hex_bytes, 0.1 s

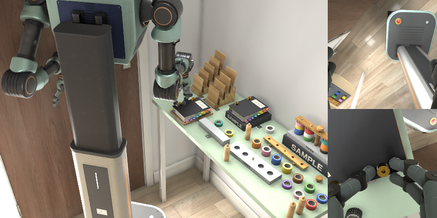R 63 1144 1650, -5 100 -2, -97 -5 -23, 18, tips 0 -18 146, 12 17 146, -12 17 146. L -448 1067 1525, -1 100 0, 96 1 -27, 126, tips 0 75 145, 12 -74 147, -12 -74 147. Base. Camera 1206, -1 58 81, 100 2 0

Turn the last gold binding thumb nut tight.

800800800800800800DAF8008177FC8007EC8008007EC800800800800800800800000800800800800800800800800800800800800
